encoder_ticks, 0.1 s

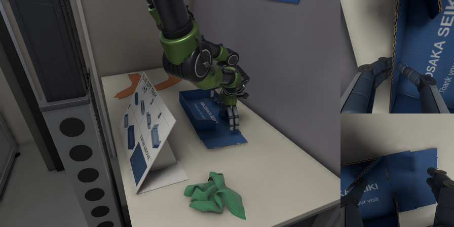R joints -31 16 53 32 -49 113, 483 60 52, 3 -10 -99, -17 -98 10, 120, tips 0 -69 145, 12 67 147, -12 68 147. L joints 3 26 38 -3 -92 -7, 544 246 44, 20 -3 -98, -98 7 -21, 0, tips 0 6 145, 12 -8 146, -12 -8 146. Torso joints 842. Base. Camera 0 -667 625, 23 81 -53, 95 -30 -4
1691,2236,2653,2417,1492,3331,120,0,-69,145,12,67,147,-12,68,147,2083,2340,2481,2015,1005,1966,0,0,6,145,12,-8,146,-12,-8,146,842,0,0,2048

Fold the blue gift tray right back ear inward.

1688,2256,2622,2419,1505,3333,121,0,-70,145,12,67,147,-12,68,147,2083,2347,2460,2016,1019,1966,0,0,-5,140,12,6,139,-12,10,138,842,0,0,2048
